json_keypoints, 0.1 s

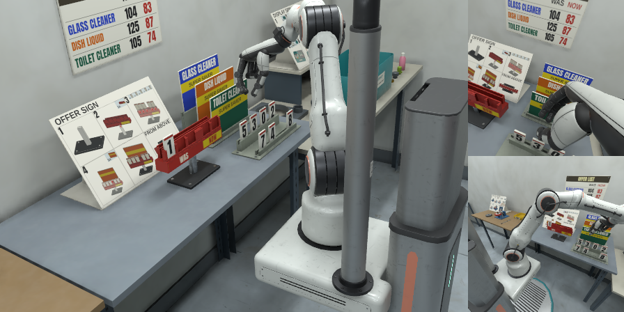R 544 -394 1039, 5 35 -93, 100 -2 5, 20, tips 21 46 177, 33 87 178, 9 87 177, -14 57 94, -30 56 84. Base. Camera -358 980 1626, 52 -72 -46, -83 -55 -7
{"arm": {"points": [538.5, -435.8, 1150.9, 524.3, -393.3, 1037.9, 564.3, -393.9, 1039.7], "thumb": [20.8, 45.9, 176.5], "index": [33.5, 87.4, 177.8], "middle": [8.7, 87.2, 177.5], "ring": [-13.9, 57.0, 94.0], "little": [-30.1, 55.7, 84.3]}, "base": [0.0, 0.0, 0.000]}

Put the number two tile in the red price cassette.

{"arm": {"points": [535.7, -490.2, 1144.7, 521.9, -447.7, 1031.5, 562.0, -448.3, 1033.5], "thumb": [20.8, 45.8, 176.6], "middle": [8.6, 87.3, 177.4], "ring": [-14.6, 57.3, 93.6], "little": [-30.0, 56.1, 83.8]}, "base": [-0.1, 0.0, 0.000]}
